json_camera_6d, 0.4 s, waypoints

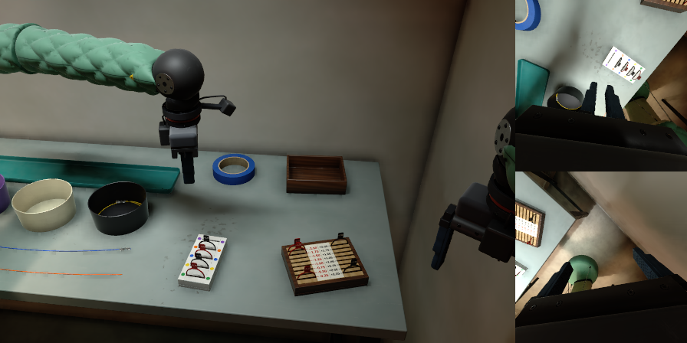R 288 139 574, 0 82 57, 76 37 -54, 110. L -136 4 900, 0 82 58, 12 57 -81, 16. Camera 700, 0 -82 -57
{"right": {"position": [0.288, 0.139, 0.574], "rotation": [0.655, -0.432, 0.620, 0.756, 0.374, -0.538], "gripper": 0.110}, "left": {"position": [-0.136, 0.004, 0.900], "rotation": [0.993, -0.068, 0.097, 0.118, 0.572, -0.812], "gripper": 0.016}}

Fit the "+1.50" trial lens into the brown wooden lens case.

{"right": {"position": [0.288, 0.139, 0.574], "rotation": [0.655, -0.433, 0.619, 0.756, 0.373, -0.538], "gripper": 0.110}, "left": {"position": [-0.116, 0.124, 0.874], "rotation": [0.978, 0.117, -0.170, -0.206, 0.559, -0.803], "gripper": 0.016}}
